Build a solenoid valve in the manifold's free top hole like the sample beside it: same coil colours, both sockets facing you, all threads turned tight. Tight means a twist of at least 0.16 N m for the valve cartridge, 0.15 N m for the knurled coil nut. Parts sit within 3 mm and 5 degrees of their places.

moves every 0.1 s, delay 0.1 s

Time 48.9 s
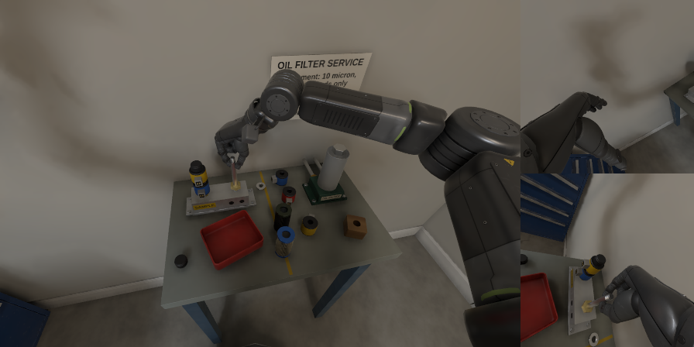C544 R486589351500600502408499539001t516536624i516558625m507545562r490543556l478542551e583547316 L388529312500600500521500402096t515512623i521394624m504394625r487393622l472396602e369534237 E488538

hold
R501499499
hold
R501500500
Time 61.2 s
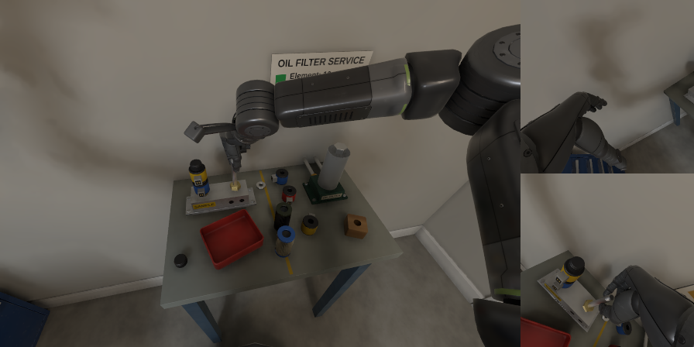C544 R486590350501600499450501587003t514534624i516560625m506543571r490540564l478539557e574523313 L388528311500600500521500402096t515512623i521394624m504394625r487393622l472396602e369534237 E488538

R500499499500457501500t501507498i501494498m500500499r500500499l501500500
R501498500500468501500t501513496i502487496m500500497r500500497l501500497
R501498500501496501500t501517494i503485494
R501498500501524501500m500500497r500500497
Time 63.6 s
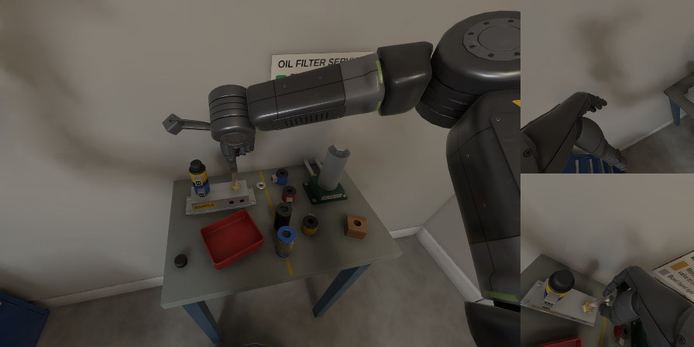C544 R486590351501600500486500599005t513532624i516561625m506544564r490540557l478541551e566521314 L388529312500600500521500402096t515512623i521394624m504394625r487393622l472396602e369534237 E488538

R501499499500451501500t502505500
R501499499500455501500t501502500i500499500m500500503e522515499
R501500500500457501500t500508497i501492497m500500499r500500499l500500499
R501499500500467501500t501514495i502486495m500500497r500500497l500500497
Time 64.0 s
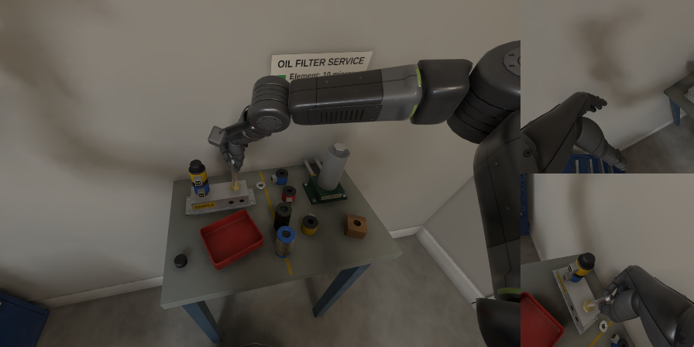C544 R486590350501600500426501567002t515535625i516560626m506544574r490540566l479539559e579527313 L388529311500600500521500402096t515512623i521394624m504394625r487393622l472396602e369534237 E488538

R501499500500496501500t501517494i503484494l501500497
R501499500500524500500t500517494i503484494m500500497r500500497e494490499
R501498499500541500500t499512496i502490496m500500497r500500497l501501498
R501499500500546500500t499510497i501491497m500500497l501500498
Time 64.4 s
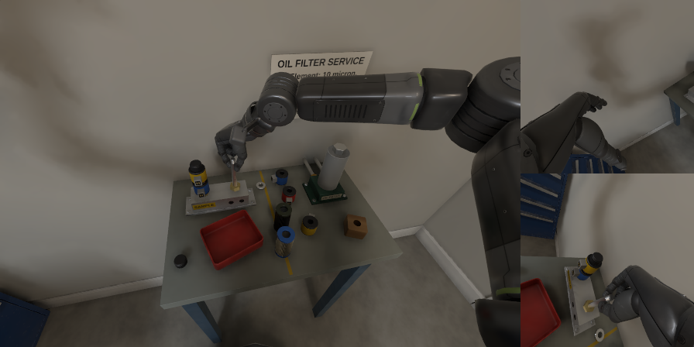C544 R486590350500600500418500558000t516536624i517558625m506544571r490540563l479539556e580529313 L388529311500600500521500402096t515512623i521394624m504394625r487393622l472396602e369534237 E488538

R501499500500550500500t500507498i500494498m500500497r500500497l500500498
R501499500500555500500t502507498m500500497r500500497l500500498
R502499500500559500500m500500497l500500498e450485502
R502499500500561500500m500500497r499501498l500501498
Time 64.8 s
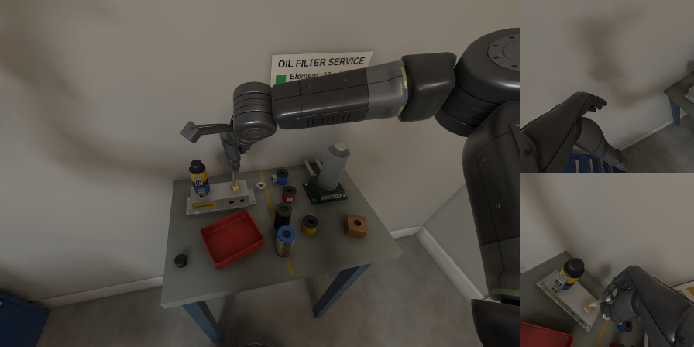C544 R486590350500600499471501596001t513535624i516558625m506544567r491540560l479539554e570523314 L388529312500600500521500402096t515512623i521394624m504394625r487393622l472396602e369534237 E488538

R502498500500562500500t503509498i501493498m500500497
R501499499500562499500t503510497i501492497m500501498e443504499
R501499499500559499500t504512496i502491497r500501499l500501499
R501499499500554499500t504514495i501489496m500501499
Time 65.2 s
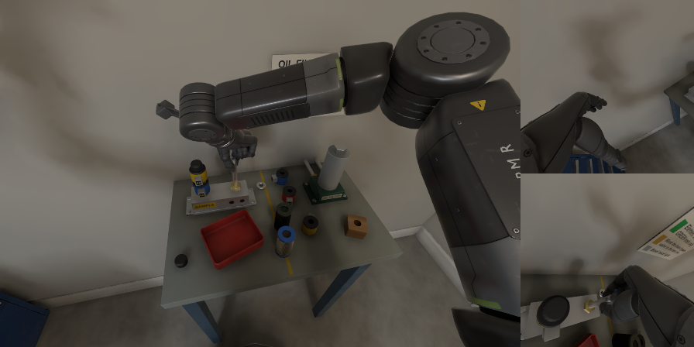C544 R486590351499600499551501586001t513535624i516558625m507544564r490541558l479540552e549521315 L388529312500600500521500402096t515512623i521394624m504394625r487393622l472396602e369534237 E488538

R501498499500541500500t505515495i502487495r500501499l500501499
R502498499500522500500t505516494i502485494r500501499
hold
Rt505517494r500501499
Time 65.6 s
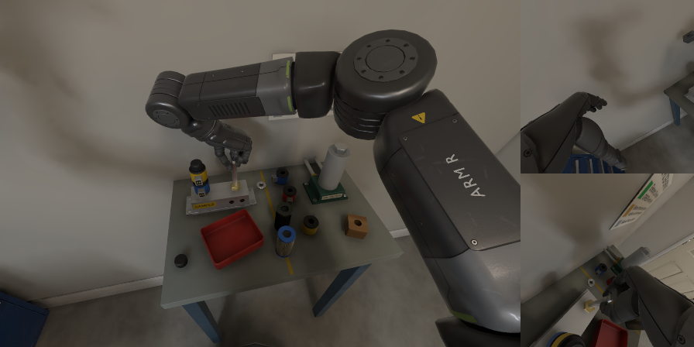C544 R486590350500600500589500545001t513536624i516558625m507545563r490542557l478542551e536525314 L388529311500600500521500402096t515512623i521394624m504394625r487393622l472396602e370534237 E488538

R501498499
R501498499500498500500t504514496i502488496
R501498499500484500500t501505499i500495499e509492499
R501498499501467500500t500499500i500501500
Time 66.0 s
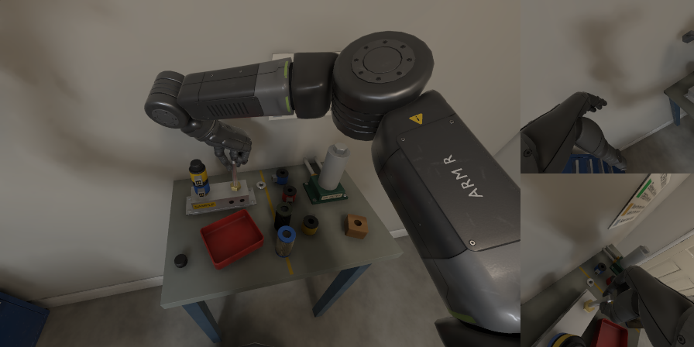C544 R486590350500600500589500545001t513536624i516558625m507545563r490543556l478542551e536526314 L388528311500600500521500402096t515512623i521394624m504394625r487393622l472396602e369534237 E488538

R502499499501451500500t500498500
R502499499500443501500t499498499i500501499e546490502
R501499499499440501500
R501499499500439500500t500499500i500501500e555500500
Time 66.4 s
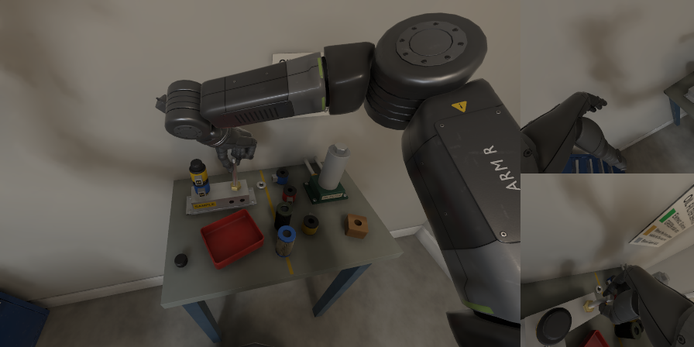C544 R486590350500600500551500586004t514533624i516560625m507545563r490543556l478542551e549521314 L389528311500600500521500402096t515512623i521394624m504394625r487393622l472396602e370534237 E488538

R501499499500439500500
R501499499500440501500t502500501m500498511r500498510l501497509e551512498
R501500500500444501500t502504500i500497500e544514497
R501499500500450501500t501505500e532510496
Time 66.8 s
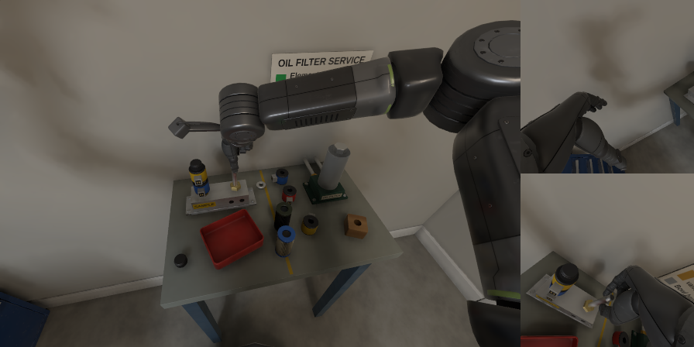C544 R486590350501600499471501596005t514532624i516561625m507545565r490542558l479541552e570523314 L388528311500600500521500402096t515512623i521394624m504394625r487393622l472396602e369534237 E488538

R501500500500454501500i500496500
R501499500500457501500t500503499i500497499
R502499501500462501500t501509497i502491497m500500498r500500498l500501498
R502499501500489501500t501516494i502486494m500500497r500500497l501500497
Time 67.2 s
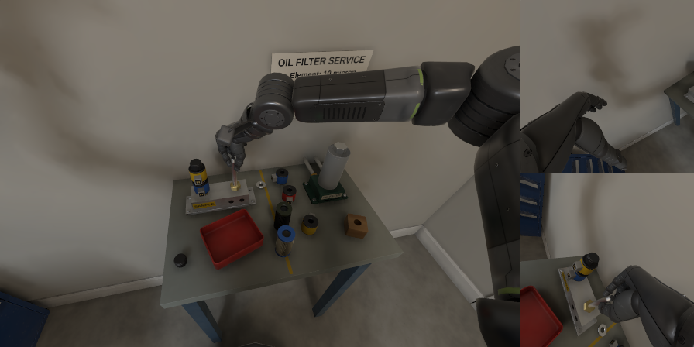C544 R486590350500600500419500559002t515534625i516559626m507543574r490541566l479539560e580528313 L388528311500600500521500402096t515512623i521394624m504394625r487393622l472396602e369534237 E488538

R502499500500519501500t500517494i503485494m500500497
R501499500500539500500i502485494m500500497r500500497l501500497e490485499
R501499500500546500500t499516494m500500497r500500497
R501499500500549500500t500515495m500500497l500500497
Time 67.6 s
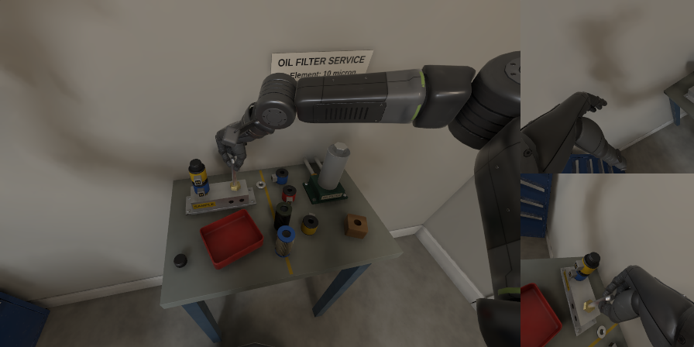C544 R486590350500600500425500567000t516536624i517558625m507544570r490541563l480539557e580528313 L388528311500600500521500402096t515512623i521394624m504394625r487393622l472396602e369534237 E488538

R502499501500554500500t502510497i502491497m500500497r500500497l500500498e462481502
R502499501500559500500t502506498i501494498m500500497l500500498
R502499501500562500500m500500497r500501497l500501498e443486501
R502499500500563500500t501508498i500495499m500500497
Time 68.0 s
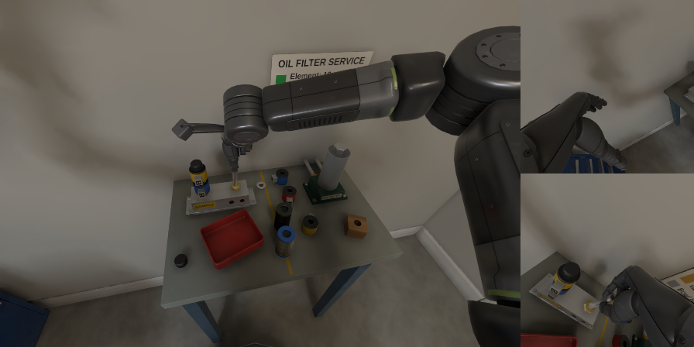C544 R486590350500600500486500599001t514535624i517558625m507544567r490540559l479539554e566523315 L388529312500600500521500402096t515512623i521394624m504394625r487393622l472396602e369534237 E488538

R502499499500562500500t502508498m500501498l500501499
R502499499500560499500r499501499l500501499e447508498
R502499499500555499500
R502499498500539499500t501505499i500497499
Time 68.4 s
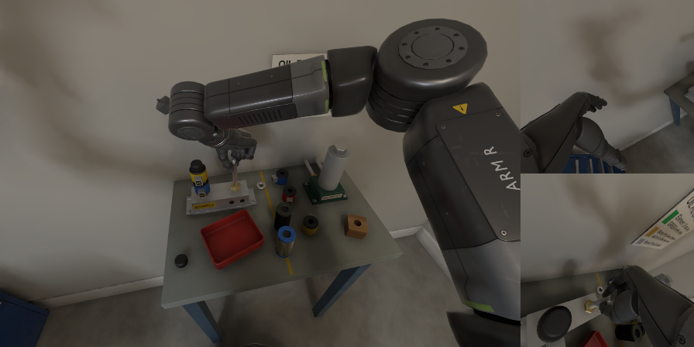C544 R486590351499600500564501577001t514535624i516558625m507545564r490541557l479540552e545523315 L388529312500600500521500402096t515512623i521394624m504394625r487393622l472396602e370534237 E488538

R502499498500505500500t500501500i500499500r501500500
R502499498500472500500t500499500i500501500l500499501
R502499499500450500500t500498500i500501500e539487501
R502499499500441501500t500498500i500502500
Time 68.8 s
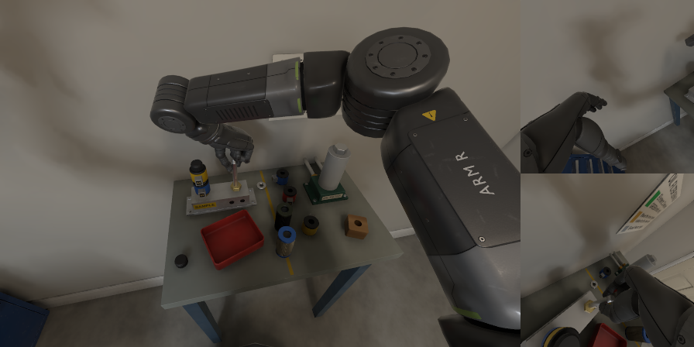C544 R486590351500600500576500564003t514534625i516559626m507545564r491542557l478541552e542524314 L389529311500600500521500402096t515512623i521394624m504394625r487393622l472396602e370534237 E488538

R501499499500438501500t500498500e554496501
R501498499500437500500
R500498498500437500500e557508498
R501499498500439501500t501505500i500496500m499499510r499498509l501499507
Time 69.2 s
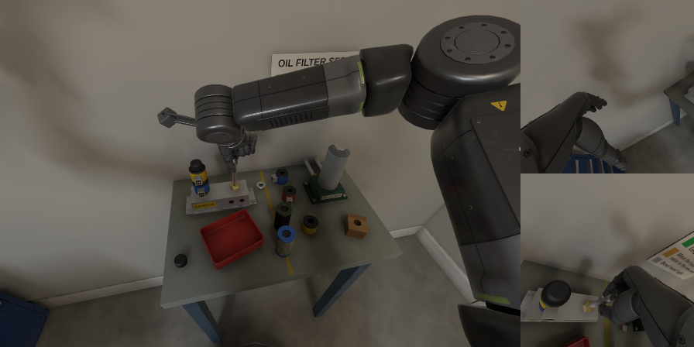C544 R486590351500600499507501600006t514531625i516561626m507545564r491542557l478540552e561522315 L388528311500600500521500402096t515512623i521394624m504394625r487393622l472396602e369534237 E488538

R501499499501444501500t501506500i500495500e542510495
R501498499501450501500t501506500i500494500
R500498499501453501500t500503499i500496499
R500498499500456502500t501510497i502489496m500500499r500501499l500501499
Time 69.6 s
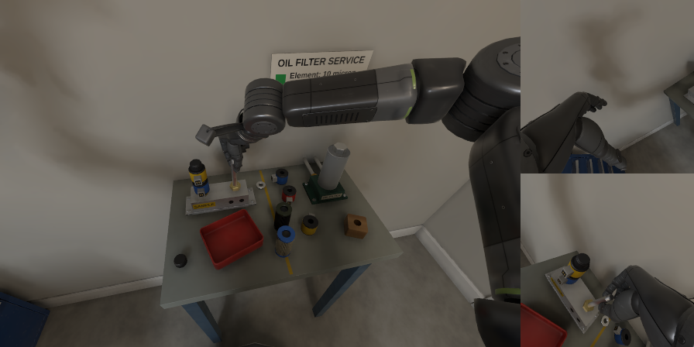C544 R486590350501600500431501573002t515534625i516559627m506544574r490540566l479539559e579528314 L388528311500600500521500402096t515512623i521394624m504394625r487393622l472396602e369534237 E488538

R501498500500468502500t501516494i503483493m500500497r500500497l500500497e507513502
R501498500501496501500t501518493i503482492l501500497
R502498499501523500500t499513496i502488496m500500497r500500497l501501497
R501498499501538500500t498514495i502487495m500500497r500500497l501501497
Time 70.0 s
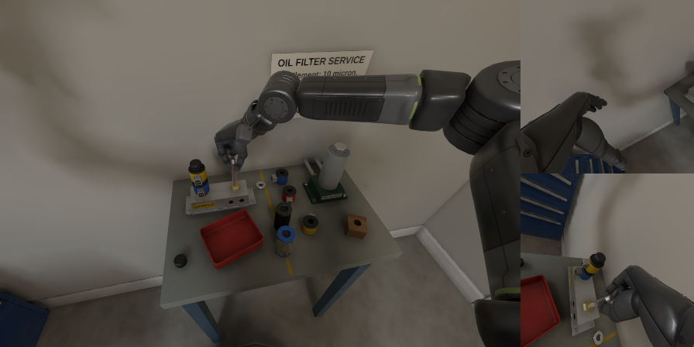C545 R485590350500600499412500548001t517535625i516557625m506544571r490540563l479539557e580530313 L388528311500600500521500402096t515512623i521394624m504394625r487393622l472396602e369534236 E488538

R501498499500543500500t499509497i501492497m500500497e479473496
R501498500500546500500t501509497m500500497r500500497l500500498
R502498500500552500500m500500497l500500498
R502498500500558500500t504510497i502491497m500500497r500501497l500500498e452483500
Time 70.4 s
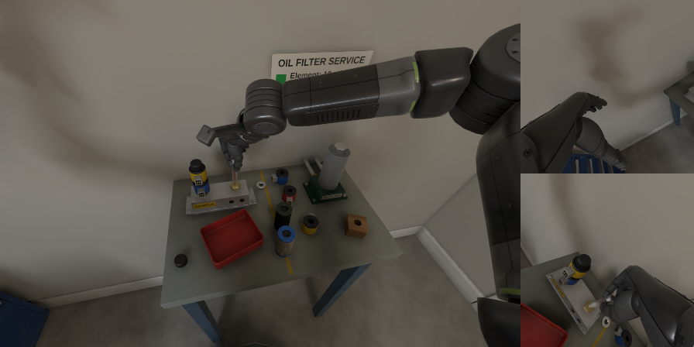C544 R486590350500600500450500586001t512535624i516558625m506544568r490540560l479540554e573521312 L388528311500600500521500402096t515512623i521394624m504394625r487393622l472396602e369534237 E488538

R502498500500561500500m500500497l500501498
R502497499500562500500m500500497e441492498
R502498499500561500500r500501499
R501498499500560499500t503509498i500493498m500501498l500501499
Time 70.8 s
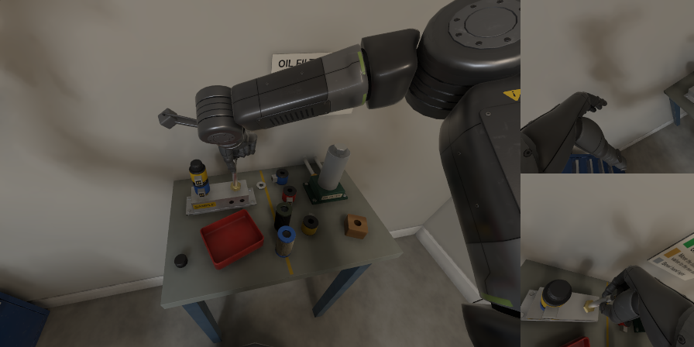C544 R486590351499600499527501596001t513535624i517557625m506544564r490541557l479541552e554516312 L388529311500600500521500402096t515512623i521394624m504394625r487393622l472396602e369534237 E488538

R502498499500555499500m500501499r500501499e453515499
R502498498500546499500r499502499
R502498498500528500500t503508498i501492497m500500501
hold
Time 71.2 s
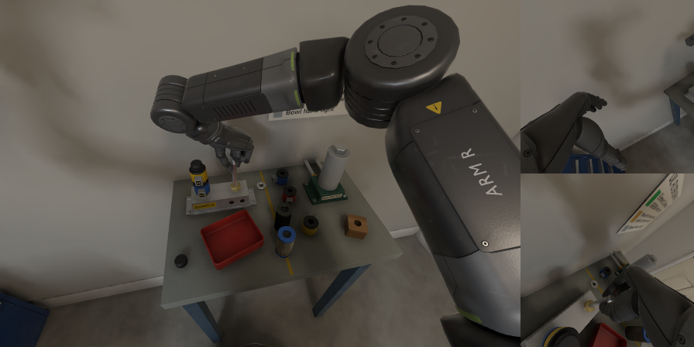C544 R486590351500600500585500553001t514535624i516558626m506545563r490542556l478542551e537521312 L388529311500600500521500402096t515512623i521394624m504394625r487393622l472396602e370534237 E488538

Rt502509497i501490497
Rt502511496i501488496m500500499
Rt502513496
R501499499500488500500t501506498i501494498m500500499
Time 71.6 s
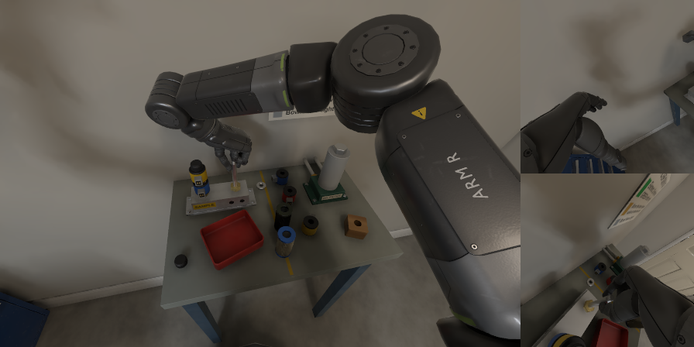C544 R486590350499600500590501544001t514535624i516558626m506545563r490543556l478542551e535522312 L389529311500600500521500402096t515512623i521394624m504394625r487393622l472396602e369534237 E488538

R501499499500472500500t500499500i501500500m500500501e517488499
R502499499500455500500i500501500
R502499499500445500500t499498500i500502500
R501499499500439500500t500498500e551492502
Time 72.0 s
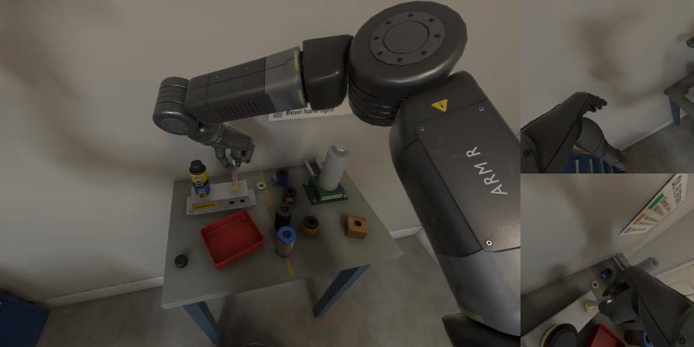C544 R486590351500600500572500570003t515534624i516559626m506545563r490543556l478542551e541518312 L388529311500600500521500402096t515512623i521394624m504394625r487393622l472396602e370534237 E488538

R501499500500438501500t500497500i500503500
R501499499500439501500e556503500
R501499499500439501500t500501500i499499500m500499505r500498505l501498505
R501498499501442501500t500506500i500494500m500498511r500497510l501497509e547512498
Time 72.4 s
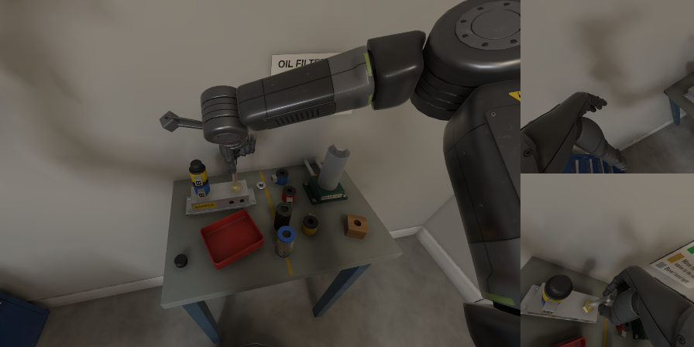C544 R486590350500600499488501599008t515531625i516562626m506545564r490543556l478542551e566518312 L388529312500600500521500402096t515512623i521394624m504394625r487393622l472396602e369534237 E488538

R501499500501448501500e537513498
R501499500500454501500t500506500i501493500m500500506
R501499500500457501500t500505498i501493497m500501501
R501499500500459501500t501511496i502487495m500500497r500501498l500501498
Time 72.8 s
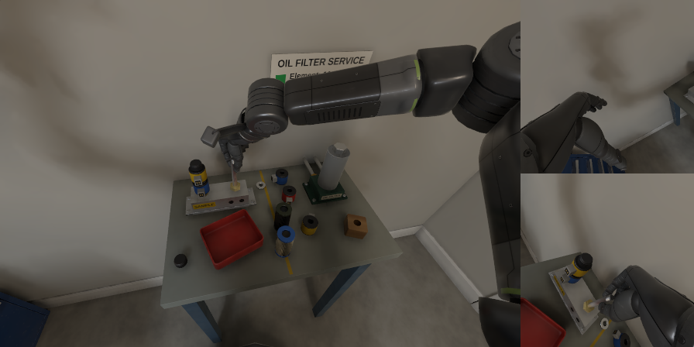C544 R486590350501600500427501568002t515534625i516559627m506543574r490540566l479539560e578524312 L388529311500600500521500402096t515512623i521394624m504394625r487393622l472396602e369534237 E488538

R501499500500476501500t501517493i503481492r500500497l501500497e510526506
R502499500500506501500t500518493m500500497l501500497
R502499500500531500500t499516494i503484494m500500497r500500497l501501497
R501498499500541499500t499517494i503483493m500500497r500500497l501500497
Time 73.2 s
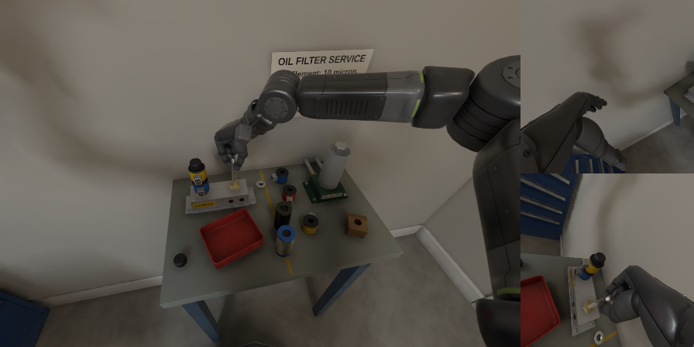C545 R486589350499600499414500551000t517535624i516557626m506543572r490540563l479539557e580529313 L388528311500600500521500402096t515512623i521394624m504394625r487393622l472396602e369534237 E488538

R501498500500543500500t501517494i503482493m500500497l500500498
R502499500500548500500t502512496i502487495m500500497r500501497l500500498
R502499500500555500500t502508498i501492497m500500497r500501497l500500498
R502498500500560500500t502508498m500500497l500501498e449485501
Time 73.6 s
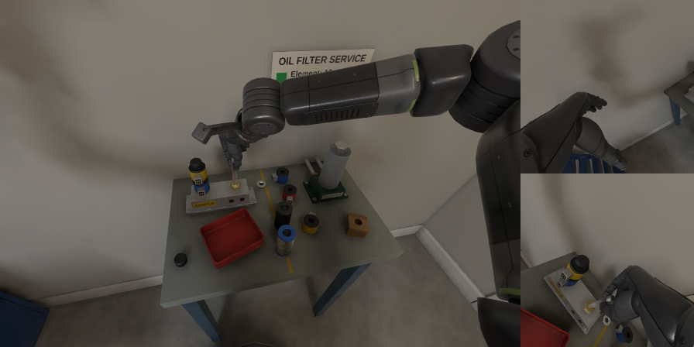C545 R486589350500600499455500589000t514535624i516557626m506544568r490540560l479539554e573520312 L388528311500600500521500402096t515512623i521394624m504394625r487393622l472396602e370534237 E488538

R502498500500562500500m500500497r500501498
R502498499500562499500l500501499e441496499
R501499499500561499500t503511497m500501498r500501499l500501499
R501499499500559499500r500501499l500501499e447509497
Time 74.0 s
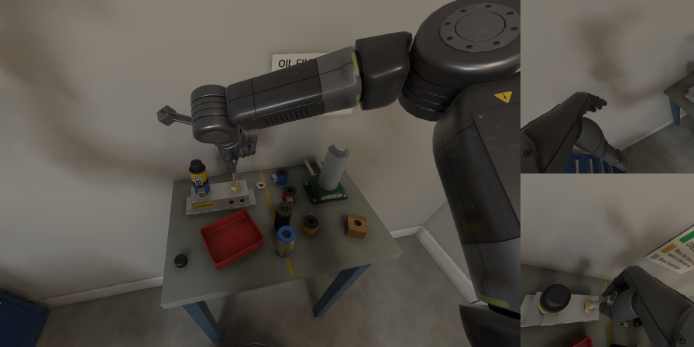C544 R486590351499600500534501594001t513534625i516557625m506544565r490542557l478540552e553518313 L388529311500600500521500402096t515512623i521394624m504394625r487393622l472396602e369534237 E488538

R501499498500553500500t504513496i502490497r500501499l500501499
Rt502506498i501495498
R501499498500494500500t500499500i500499500m500499501r500499501l500499501
R502499499500463500500t500498500i500500499r500499501l500499501
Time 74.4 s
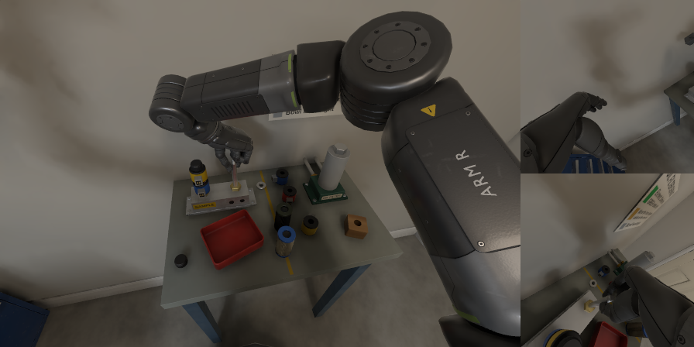C544 R486590351500600500585500552001t513535624i516558626m506545564r490543556l478542551e537521312 L388529311500600500521500402096t515512623i521394624m504394625r487393622l472396602e370534237 E488538

R502498499500447500500t500497500i500501499e541485500
R501499499500441500500t500497500i500501499
R501499499500439500500t500497500i499502500
R501499499500439501500i499503500e557505501
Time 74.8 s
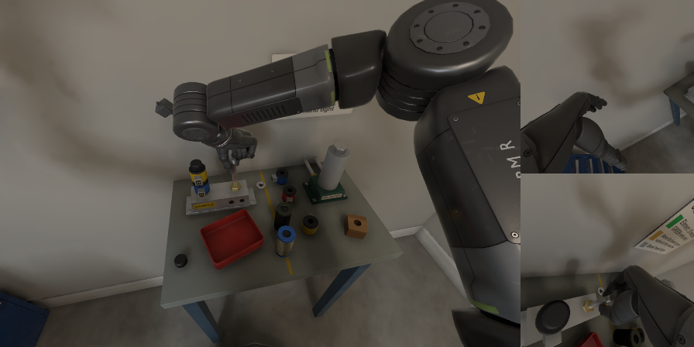C544 R486590351500600500540500592005t513532624i516560625m507544564r490542557l478541552e550517313 L389528311500600500521500402096t515512623i521394624m504394625r487393622l472396602e369534237 E488538

R501499499500439501500
R502499499501442501500t501506500i500496500m500500510r500499509l501498508e548512498
R502499500501449501500i500497501e536510497
R501498500500454501500i500496500l501499506
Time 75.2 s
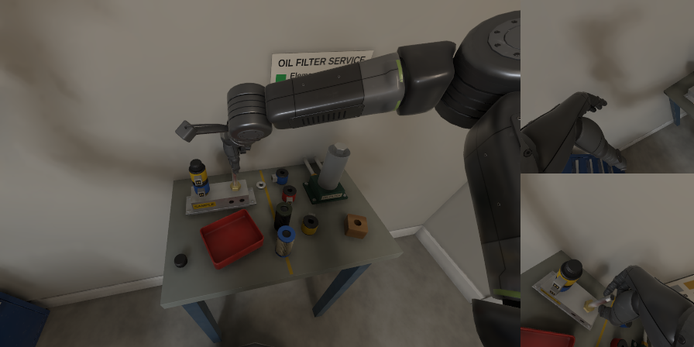C544 R486590350501600500460501592007t514531624i515562625m507544566r490541559l478540553e571520313 L388528311500600500521500402096t515512623i521394624m504394625r487393622l472396602e369534237 E488538

R501499500500457501500t501503500i500500499
R501499500500458501500t501506498i501493498r500500499
R502499501500474501500t501512496i502487496m500500497r500500497l500501498e510529506
R501499501500502500500t501518493i503483494l501500497
